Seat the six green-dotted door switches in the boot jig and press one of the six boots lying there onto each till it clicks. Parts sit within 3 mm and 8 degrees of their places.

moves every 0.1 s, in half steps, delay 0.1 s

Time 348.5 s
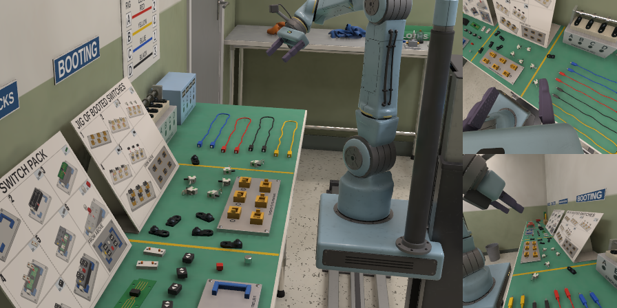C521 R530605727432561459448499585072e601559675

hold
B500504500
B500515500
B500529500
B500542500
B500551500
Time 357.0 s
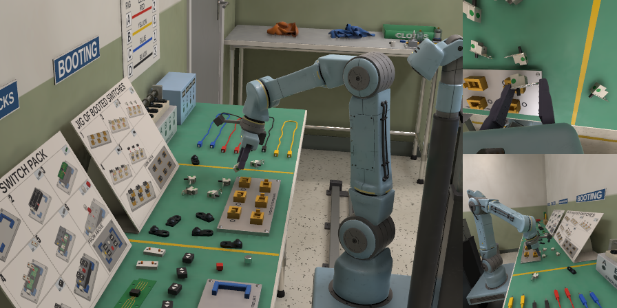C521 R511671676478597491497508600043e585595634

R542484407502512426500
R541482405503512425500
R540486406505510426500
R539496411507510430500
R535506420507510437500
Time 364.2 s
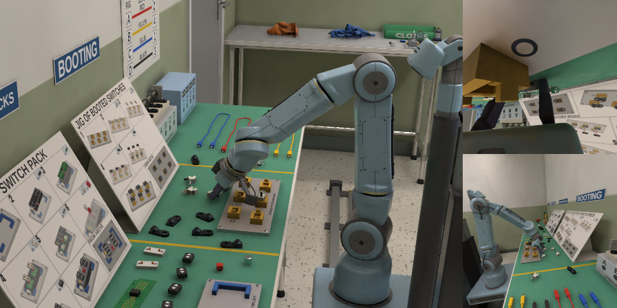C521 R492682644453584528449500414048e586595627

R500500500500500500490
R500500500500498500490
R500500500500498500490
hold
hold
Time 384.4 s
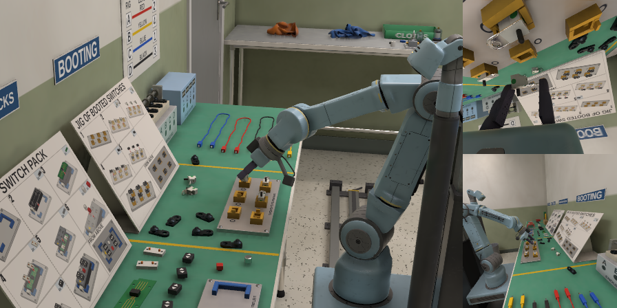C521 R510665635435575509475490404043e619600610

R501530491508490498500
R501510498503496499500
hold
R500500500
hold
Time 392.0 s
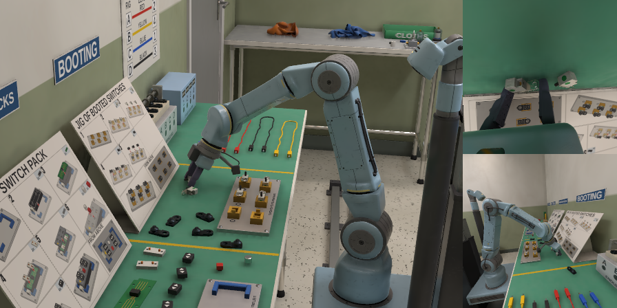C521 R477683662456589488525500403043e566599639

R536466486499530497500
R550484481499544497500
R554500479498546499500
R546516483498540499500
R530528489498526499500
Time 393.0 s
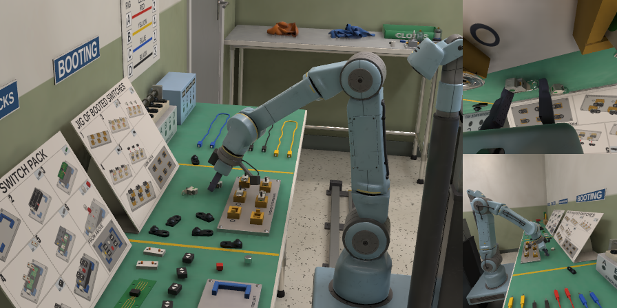C521 R491682657456590507482499402043e581595631

hold
R500502500498500499513
hold
R499500502500500500500
hold
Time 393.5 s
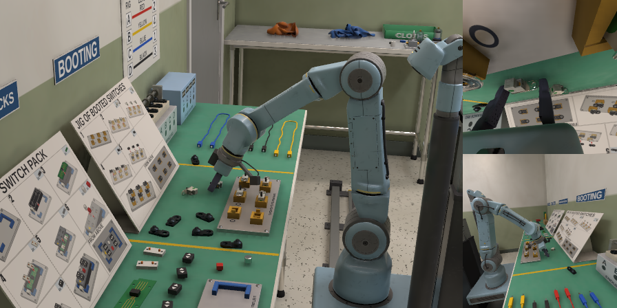C521 R491682656457590507482499402056e581595631

R499496497
R500486493
R498480492500498490500
R499484494496498471500
R499490497493498454500
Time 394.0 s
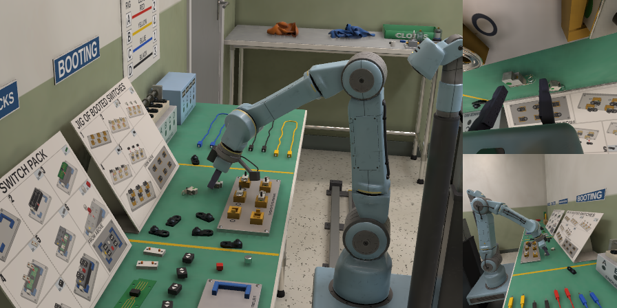C521 R491679655462592506483499401056e582595631

R503492499493498447500
R503494499492498444500
R501494498492498441500
R501496498492496441500
R503496499492496441500
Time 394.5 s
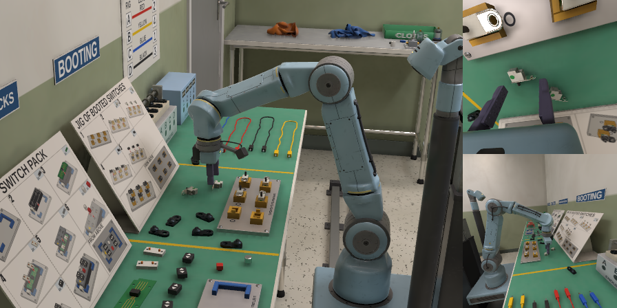C521 R491677655512599499484501401056e563599634

R503496499491496443500
R503498499491496443500
R503500499490498447500
R501502498491498453500
R501502498494498469500
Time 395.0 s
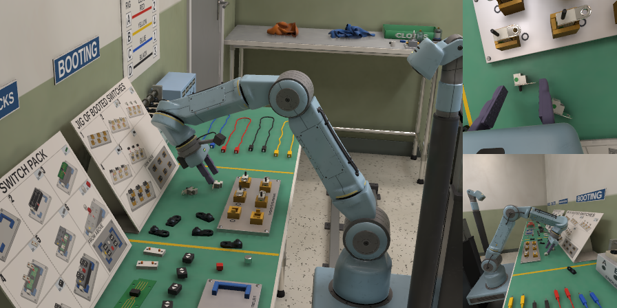C521 R492676655558581492486500401056e541610639

R499504497497500486500
hold
hold
hold
hold
R501510506500502500500
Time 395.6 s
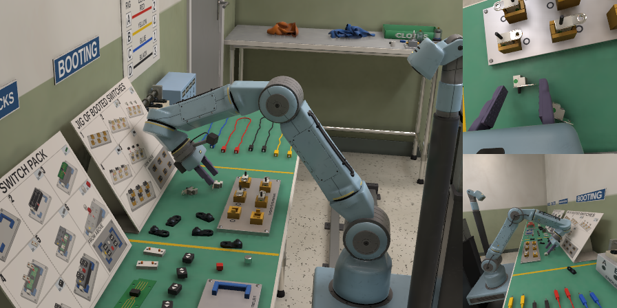C521 R492677655566574491486500401056e535614640

R503520507500504500500
R501524506500504500500
R501522503
R501516503500502500500
hold
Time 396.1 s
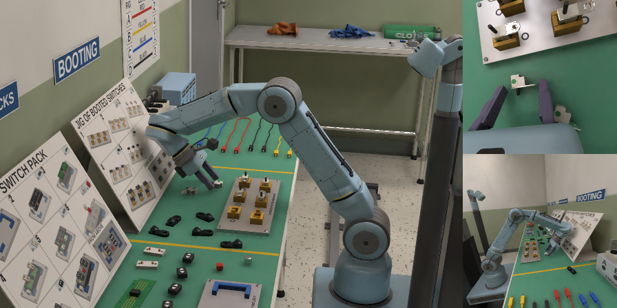C521 R492682656566574489484500401056e533615641

R500502500
R500500500500500500460
R500500500500500500460
R500500500500500500460
R500500500500500500460
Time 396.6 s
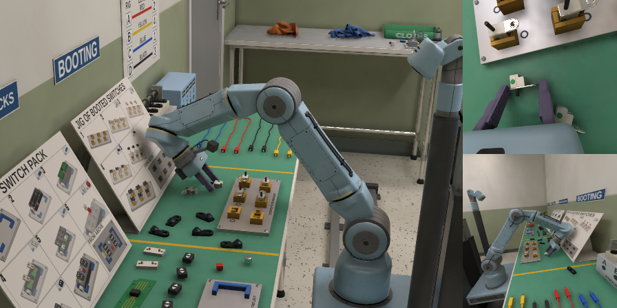C521 R493682656566574489483500401045e533615641

R500500500500500500490
R500500500500500500490
R500500500500500500490
hold
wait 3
R503478488500500510500
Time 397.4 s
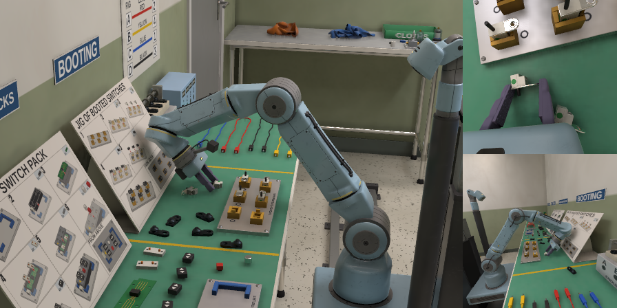C521 R493682656566574489483500401043e533615641

R507456476502500521500
R513450456507500539500
R516462441507500553500
R520468431507502561500
R520476431507502563500
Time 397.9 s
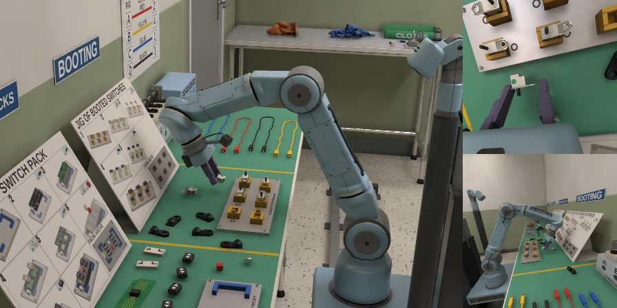C521 R495673647544590492484499401043e550604635

R520480431507502563500
R520480431509502564500
R519482430509500564500
R521482430509500564500
R520486431509502564500
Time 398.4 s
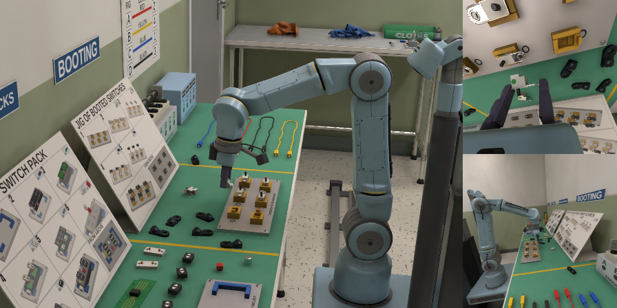C521 R500668628485599500484498401043e587595628

R517494436509502562500
R516500441508500556500
R514512451507500546500
R510528464506500533500
R505530479504500519500
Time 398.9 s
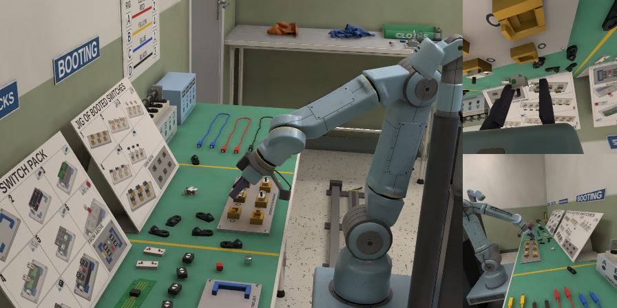C521 R505667611437577507485497401043e612597623

R501516491
R501504498499500502500
hold
hold
R498502499
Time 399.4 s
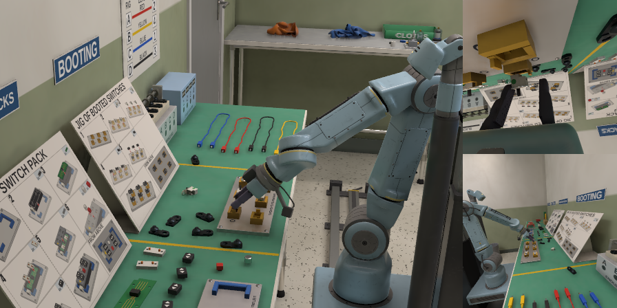C521 R506671608430571508485497401043e614598617

R497506498
R497508498
R498510499
R500510500
R500510500
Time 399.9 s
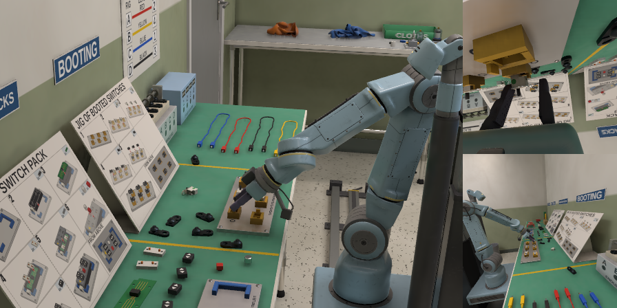C521 R505672608430571508485497401043e613597616

R500510500
R500510500
R500508500
hold
R500502500
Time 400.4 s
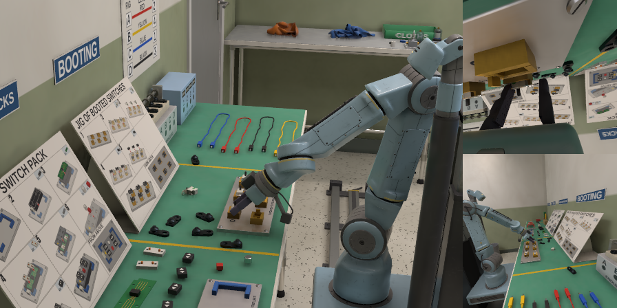C521 R505675608430571508485497401043e612597614

hold
hold
R500502500498500499513
hold
hold
hold
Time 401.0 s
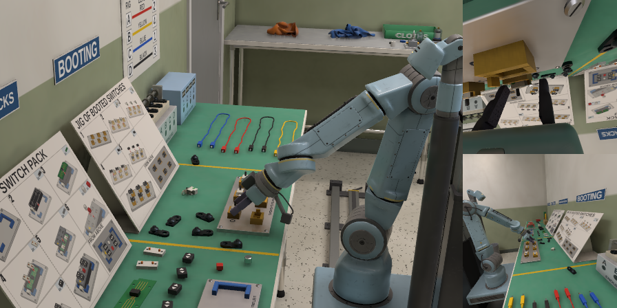C521 R505675607430571508485497401056e612597614

R499494497
R498484492
R491472499501502498500
R479464517499506497500
R463468540497514493500
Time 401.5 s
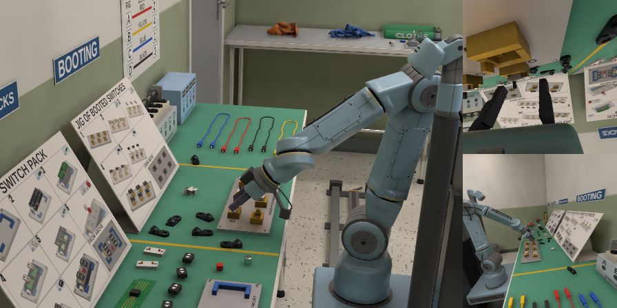C521 R504671607431572509484497401056e612597616

R446482560497520491500
R435496574496524488500
R431504579498526489500
R431508579500526490500
R431510579498528492500
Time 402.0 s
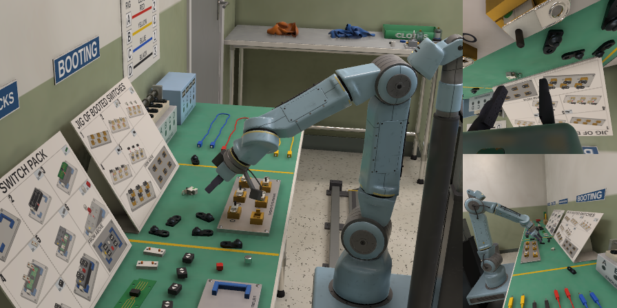C521 R488668626441578520464497407056e596595622

R435514574500526493500
R438518569500524493500
R452526556501520496500
R470534537501514498500
R483528518
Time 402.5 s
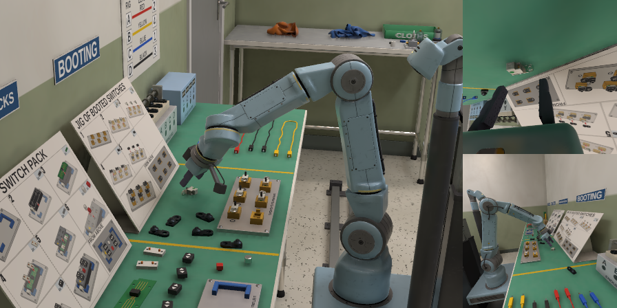C521 R473674644452582531444499417056e573597632

R493514507500502500500
hold
hold
R502510501500498500500
R502520504500496500500
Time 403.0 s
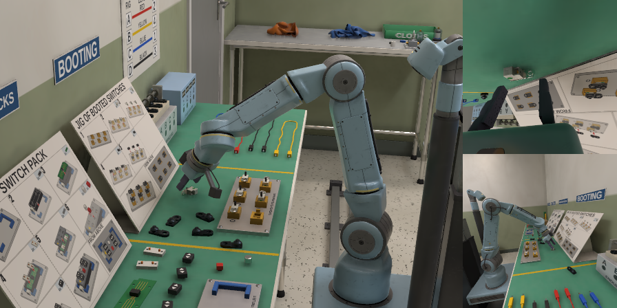C521 R471677646453582532443499418056e569598633

R501524506
R501520503500498500500
R500514500
R500506500
hold
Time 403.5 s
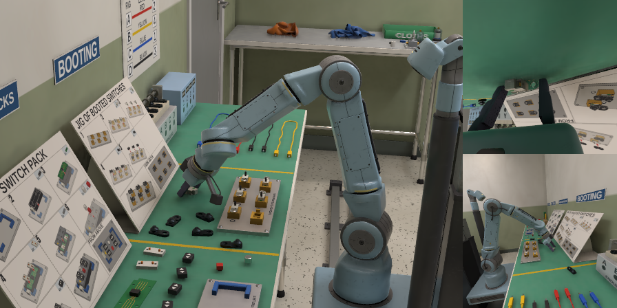C521 R472682646452582531445500417056e567598634

hold
R500500500500500500460
R500500500500500500460
R500500500500500500460
R500500500500500500460
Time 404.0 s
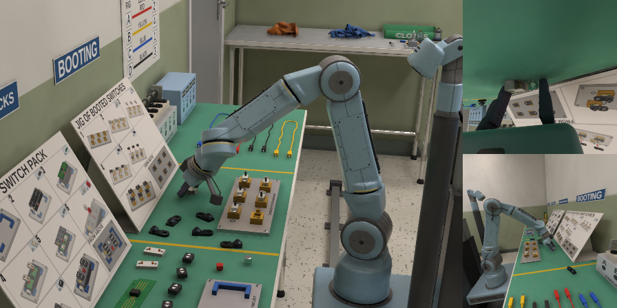C521 R472682647452582531445500417044e567598634

R500500500500500500490
R500500500500500500490
R500500500500500500490
hold
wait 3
R505472496500496500500
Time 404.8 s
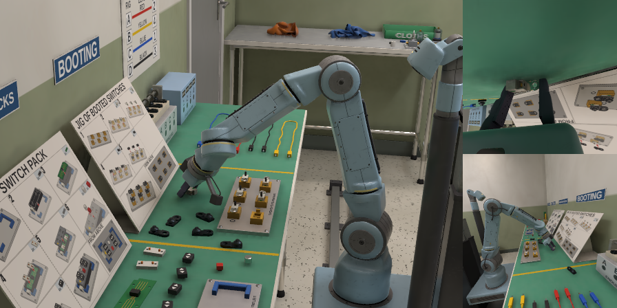C521 R471682646452582531445500417043e567598634

R512446489501490498500
R533450469501476498500
R551472455501462498500
R559490449501458498500
R554518452501460498500
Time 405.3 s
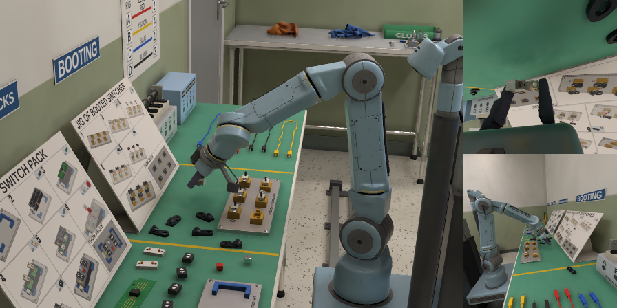C521 R480672639447582521464501407043e580596629

R543540462503468499500
R526548479500482500500
R510540492500492500500
R501524498
R500508500
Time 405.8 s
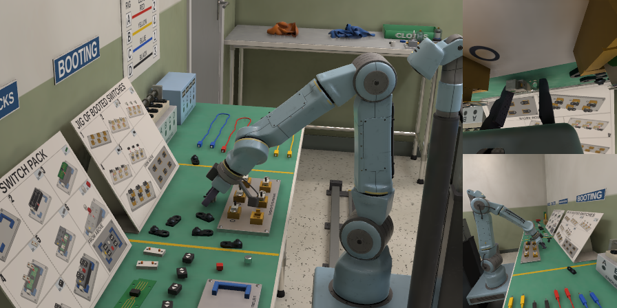C521 R488682632444582511484502401043e586595626

hold
hold
R500502500498500499513
hold
hold
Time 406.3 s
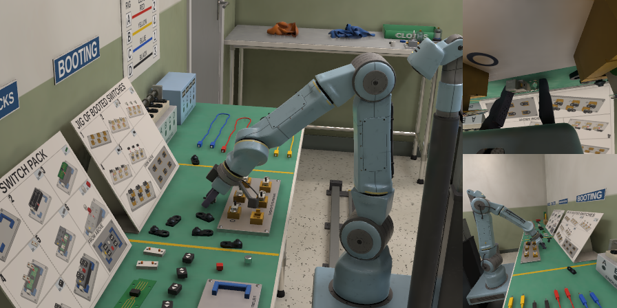C521 R488682632444582510484501401046e585595627

hold
R500498500
R499488494
R498480492500502493500
R499482494497500476500
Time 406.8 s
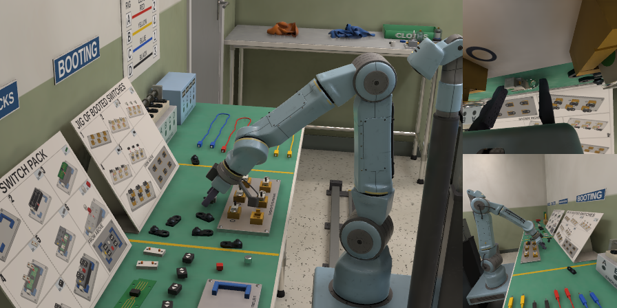C521 R488681631445583510483501401056e586595626

R499488497494500459500
R499492497493498449500
R501494498491498446500
R501496498491500443500
R501496498492500441500e412522544
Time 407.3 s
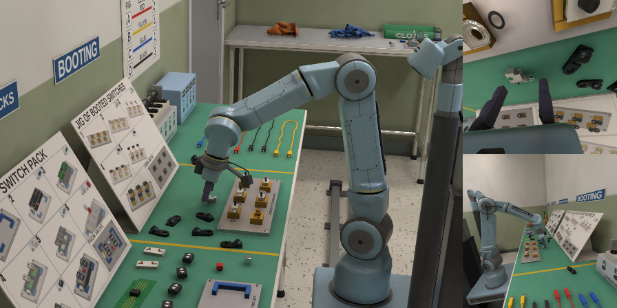C521 R488678631483598505484502401056e575596631

R501496498492498441500
R502496501489498442500
R501496498489498442500
R502496501492500441500
R502498501492500444500
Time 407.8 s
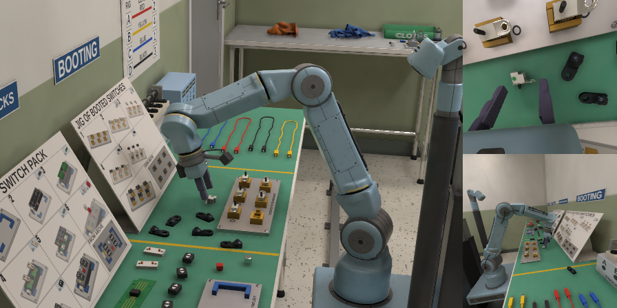C521 R489676630536593496486501401056e551604641

R502502501492500451500
R502504501492498458500
R500504500496498473500
R500502500500500490500
hold
